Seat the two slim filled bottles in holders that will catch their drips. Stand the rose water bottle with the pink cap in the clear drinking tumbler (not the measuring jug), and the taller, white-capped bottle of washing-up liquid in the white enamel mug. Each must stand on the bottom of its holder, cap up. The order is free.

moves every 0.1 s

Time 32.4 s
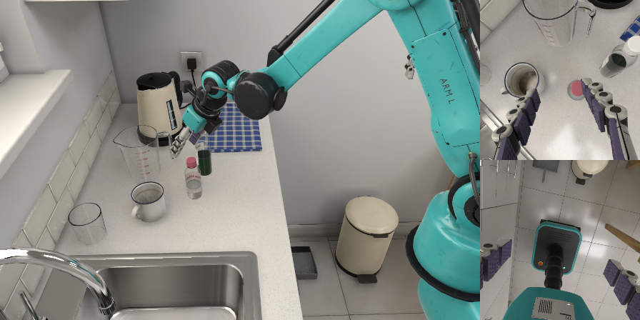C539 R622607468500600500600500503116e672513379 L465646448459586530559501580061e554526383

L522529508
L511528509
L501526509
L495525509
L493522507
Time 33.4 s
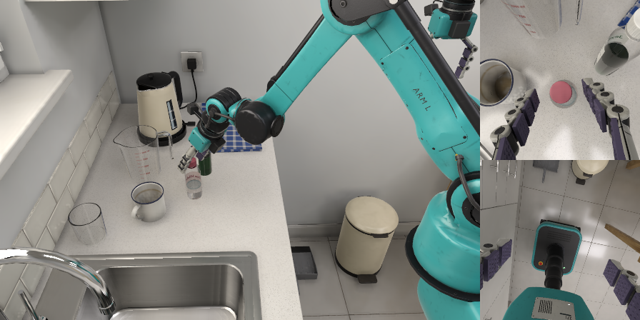C539 R622607468500600500600500503116e672513379 L466663453461587531562500579061e545537392

L501498499500500500460
L500499499500500500460
hold
L501498499500500501460
L501498499500500501474
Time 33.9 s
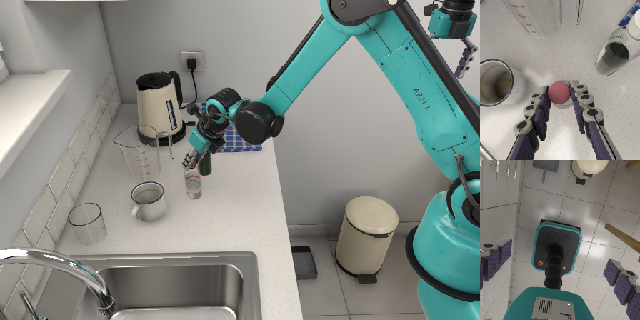C539 R622607468500600500600500503116e672513379 L466663453461587530562500579026e545537392

hold
hold
hold
hold
L501486499
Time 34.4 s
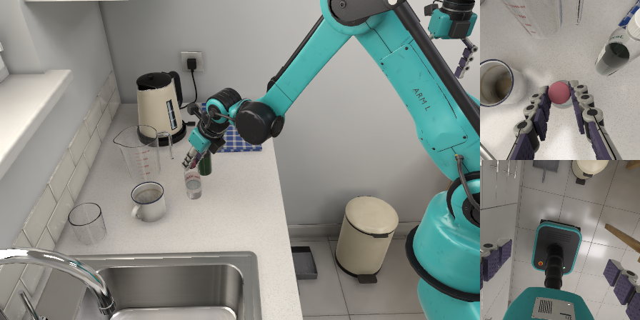C539 R622607468500600500600500503116e672513379 L466663454461587530562501579026e545537392

L501472499
L499456497501499500500
L495445494501498500500
L487441489501496500500
L478443484501494500500
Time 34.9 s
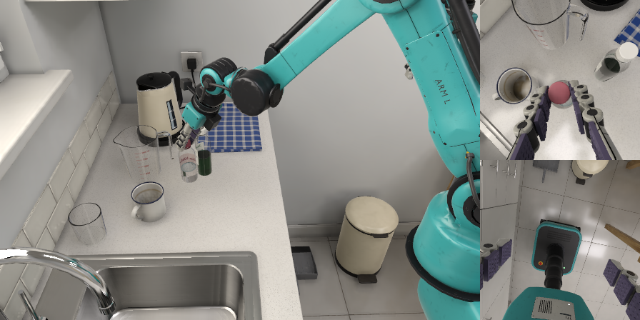C539 R622607468500600500600500503116e672513379 L463642451461587529559500581026e553528385

L465453477501492501500
L456464472500491501500
L449479467500491501500
L446490465500491501500
L445498464501492501500
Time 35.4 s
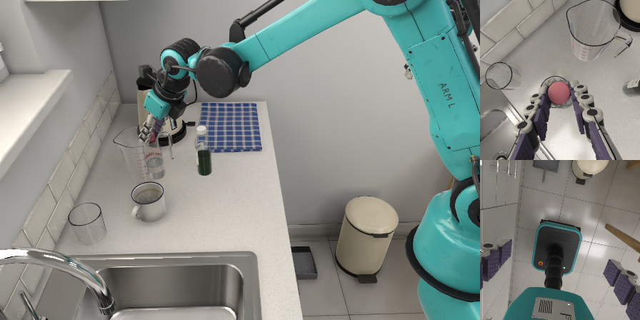C539 R622607468500600500600500503116e672513379 L441631438457587524548499588026e551526379

L446501464500492501500
L446502463500492501500
L446502464500491501500
L448502465500491501500
L450502467500492501500
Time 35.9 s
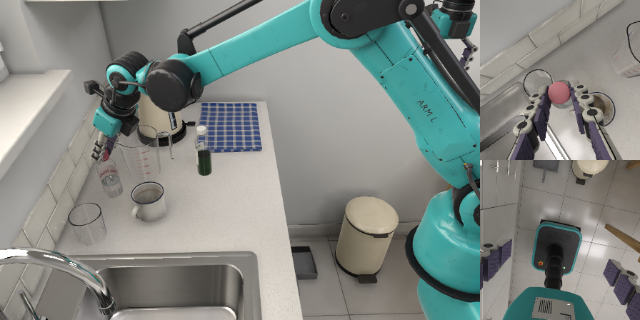C539 R622607468500600500600500503116e673513379 L417633423454587519537499593026e538536376

L457502470500493501500
L464501475500494501500
L473500481500496501500
L481499486500497501500
L490498492
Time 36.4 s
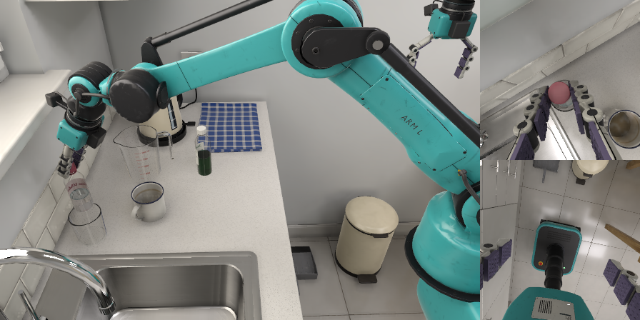C539 R622607468500600500600500503116e673513379 L402635413453587515530499595026e529545374

hold
hold
hold
L502509498
L502522498
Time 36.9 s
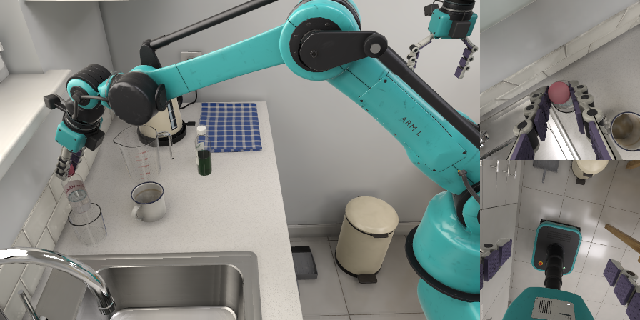C539 R622607468500600500600500503116e673513379 L402637413452587515529500596026e528546374

L501534498
L501539499
L501539499
L502536499
L502528499
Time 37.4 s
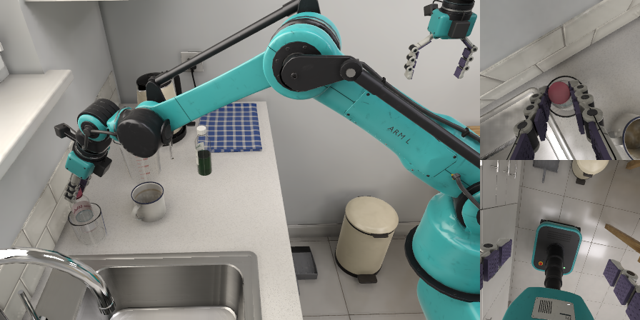C539 R622607468500600500600500503116e673513379 L402655413452586515529500596026e523553375

L502520499
L502513499
L502508499
L501504499
hold
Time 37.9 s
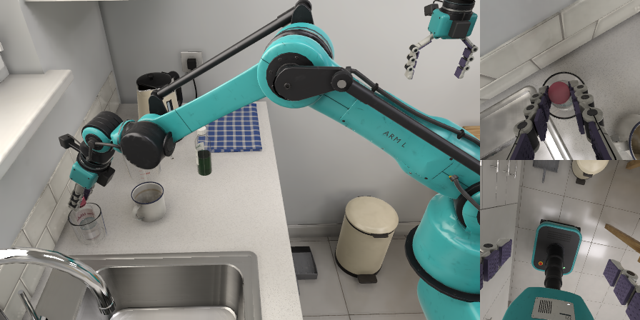C539 R622607468500600500600500503116e673513379 L402660413452587515529500596026e521557376

hold
hold
L501499499500500500514
L501498498500500500536
hold
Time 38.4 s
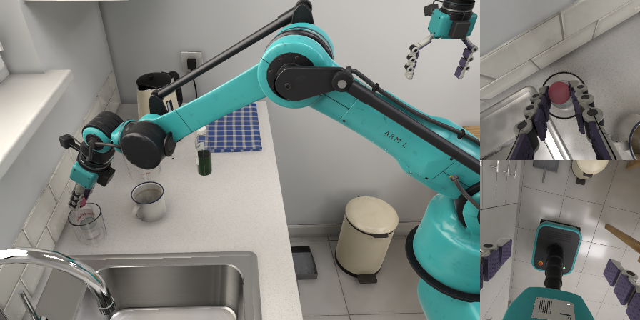C539 R622607468500600500600500503116e672513379 L402660413452587515529500596031e521557376

hold
hold
hold
hold
L502496499
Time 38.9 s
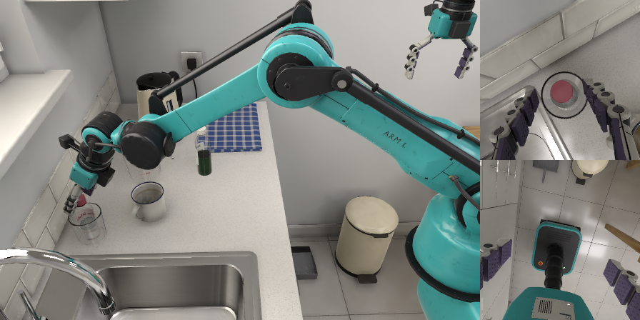C539 R622607468500600500600500503116e673513379 L402660413452587515529500596062e521557376

L503486499500500499500
L507475500500501498500
L516465506499503497500
L527462514499504497500
L537471526498504497500
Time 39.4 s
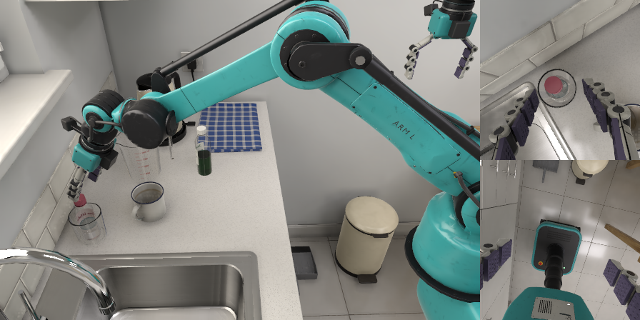C539 R622607468500600500600500503116e673513379 L407650415456588516532499595062e526550376

L542482536498504496500
L545491541498504496500
L545493542498504496500
L546493542498504496500
L547493542498504496500
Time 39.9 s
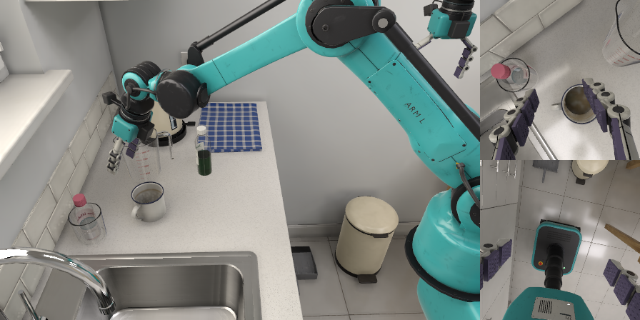C539 R622607468500600500600500503116e672513379 L428645435462591515538501592062e535541382

L547493542499504496500
L546493542499504495500
L546493541499504495500
L546493542498504495500
L547493542498504496500
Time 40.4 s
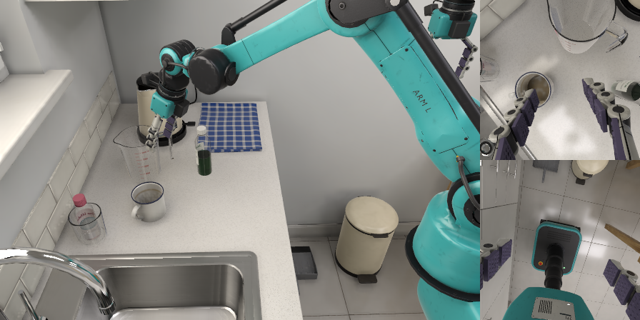C539 R622607468500600500600500503116e672513379 L448643455469594514544501590062e544537390

L547493542498504496500
L546493541499504496500
L545494540499504496500
L541494536499503496500
L535494532499503496500
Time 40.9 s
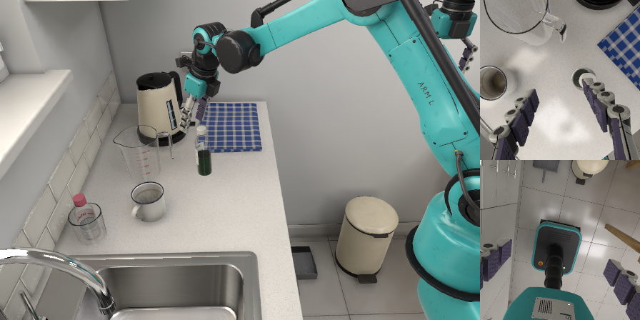C539 R622607468500600500600500503116e672513379 L468641473475596513549500587062e551536397

L527495524
L520496517500502498500
L512497509
hold
hold
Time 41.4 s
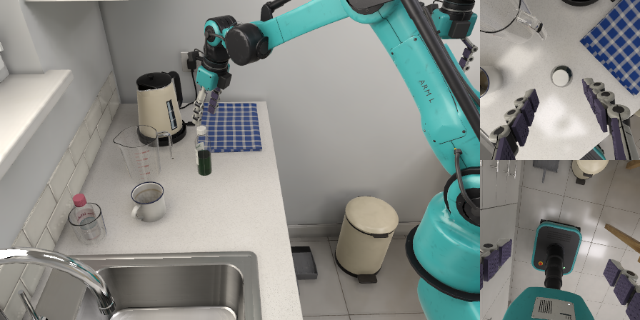C539 R622607468500600500600500503116e672513379 L474640479478597513550500586062e554536400

hold
L499508500
L496517501
L494525503
L494527503
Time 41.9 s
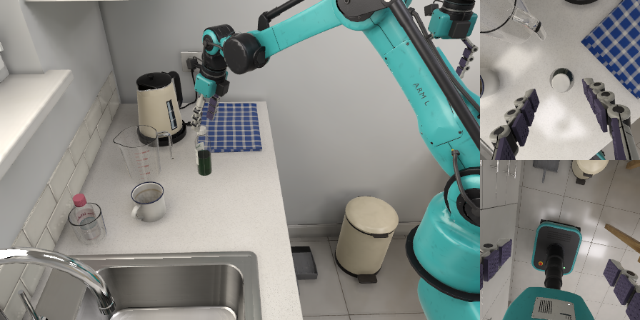C539 R622607468500600500600500503116e672513379 L473645480478597514550499586062e551539402

L495524503499501500500
L497519501499501500460
L498510500500500500460
L500504499500500500460
L501500499500500500460
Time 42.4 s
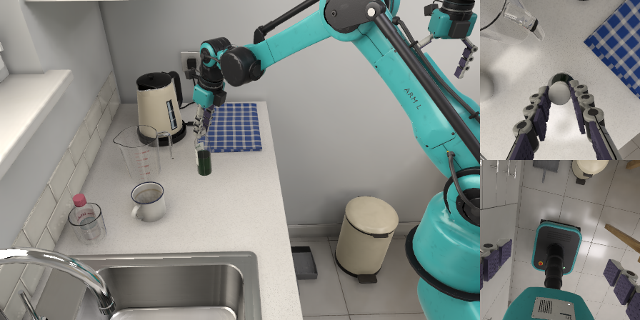C539 R622607468500600500600500503116e673513379 L471654481478597513551500586027e548545405

L501498499500500500473
hold
hold
hold
hold
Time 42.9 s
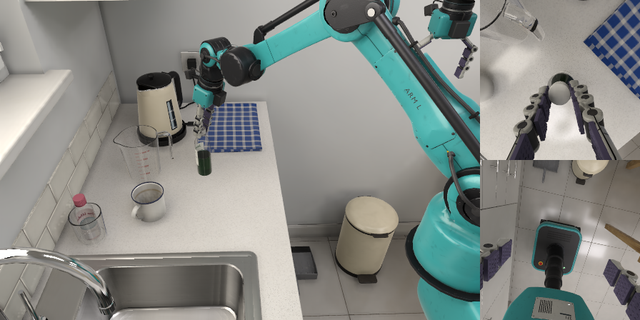C539 R622607468500600500600500503116e672513379 L471654481478597513551500586026e548545405

L501487499
L501474498
L497460493
L492452486
L482453474501499501500
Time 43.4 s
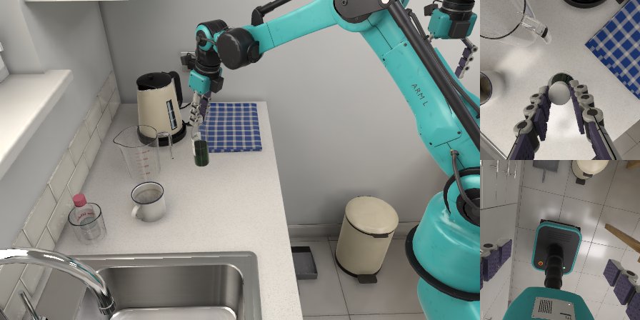C539 R622607468500600500600500503116e673513379 L469641478478597513551500586026e550539401

L473460463
L466469455500498501500
L464476452500498500500
L463482451500498500500
L463487450500498501500
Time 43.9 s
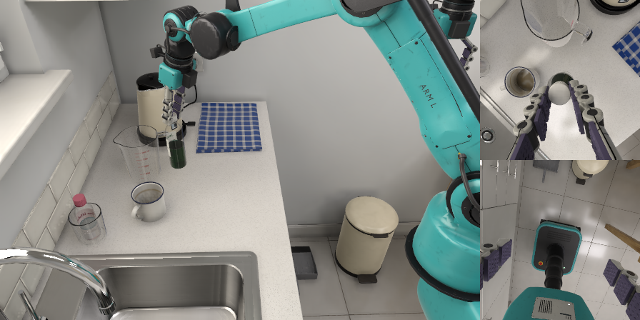C539 R622607468500600500600500503116e672513379 L453629458478597513548499587026e548534391

L464492451500498501500
L466496453500498501500
L470498459
L475499465500498501500
L482499473
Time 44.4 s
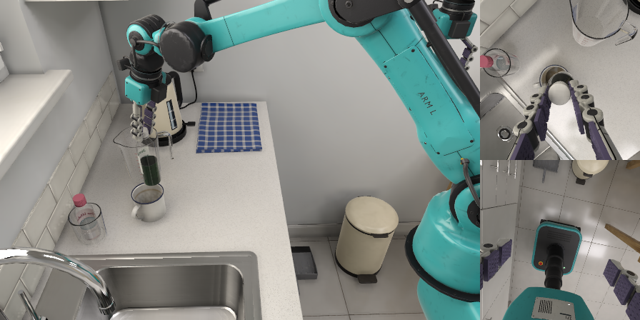C539 R622607468500600500600500503116e673513379 L440629441477597513546499589026e543534383

L488499481
L494498489
hold
hold
hold
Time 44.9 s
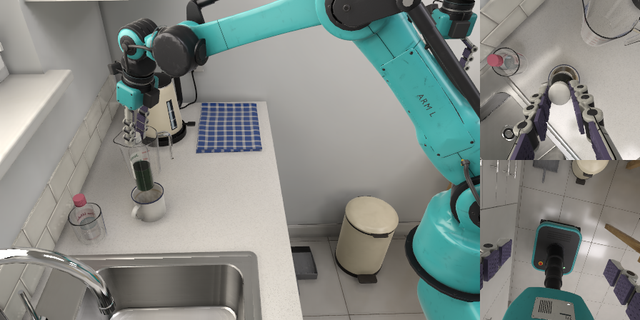C539 R622607468500600500600500503116e673513379 L436629436477596512546500589026e541535382

L501508498
L501520498
L501532498
L501537499
L502537499
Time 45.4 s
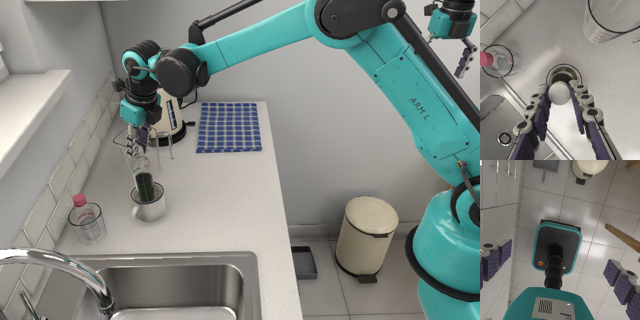C539 R622607468500600500600500503116e673513379 L436641436476596512546500589026e538538383

L502533499
L502525499
L502518498
L501512498
L501508499
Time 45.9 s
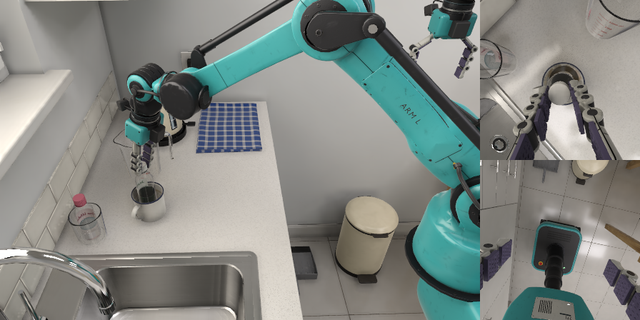C539 R622607468500600500600500503116e673513379 L436652436476596512546500589026e534544385

L501503499
hold
hold
hold
L501499499500500500514
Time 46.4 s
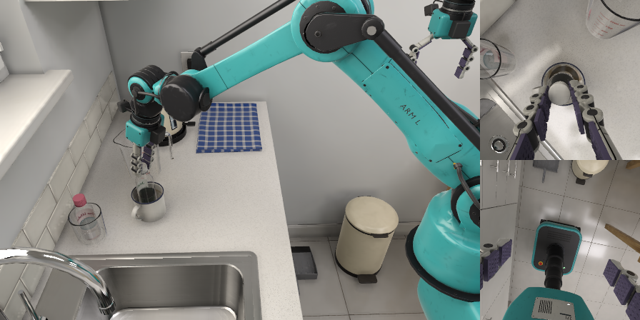C539 R622607468500600500600500503116e672513379 L436653436476596512546500589026e534544385

L501498499500500500536
hold
hold
hold
L501496499
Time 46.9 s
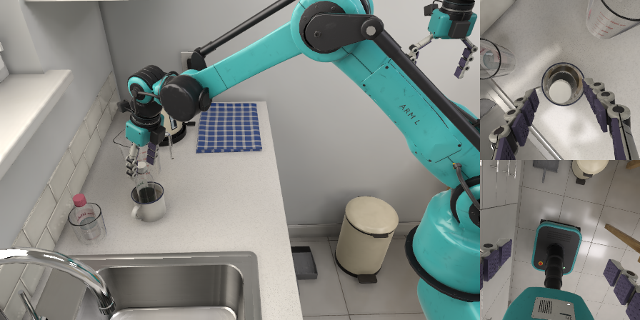C539 R622607468500600500600500503116e672513379 L436653436476596512546500589062e534544385

L502487498
L504475498
L508460495
L514450492500500500526
L523448487
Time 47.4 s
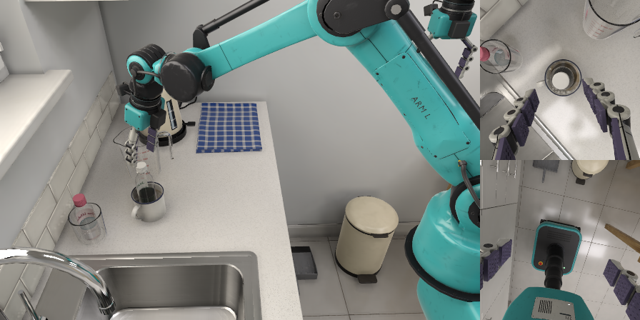C539 R622607468500600500600500503116e673513379 L438641435476596512546500589062e539537383

L530453484500500500540
L533461482500500500540
L532470483500500500539
L526478486
L519485489
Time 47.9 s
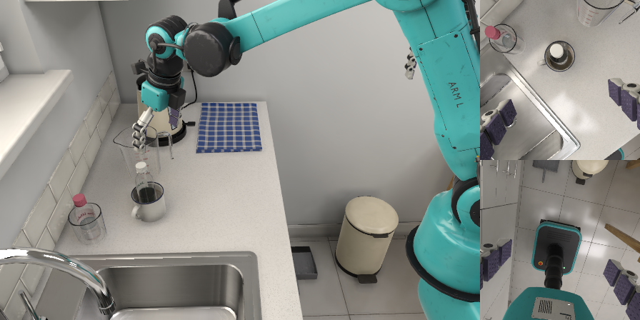C539 R622607468500600500600500503116e672513379 L452625428476596512546500589116e553524375

L511491493
hold
hold
hold
hold
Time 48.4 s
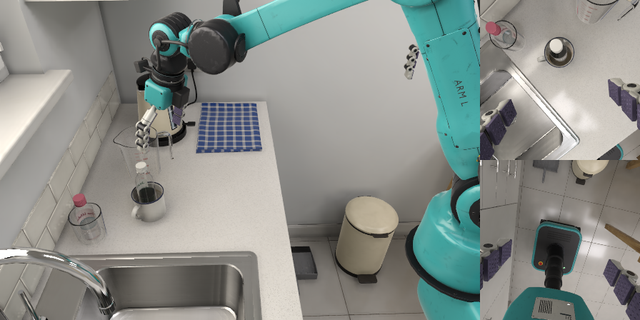C539 R622607468500600500600500503116e672513379 L454623427477596512546500589116e556522374

hold
hold
hold
hold
hold
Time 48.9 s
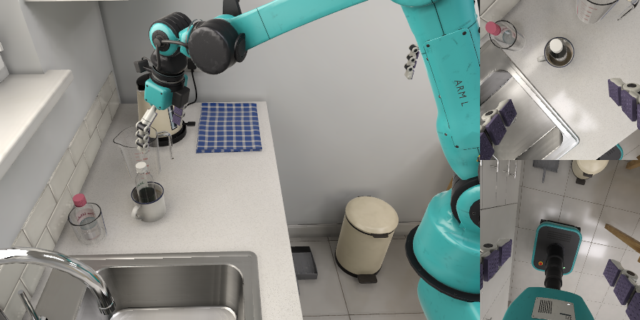C539 R622607468500600500600500503116e672513379 L454623427477596512546500589116e556522374

done
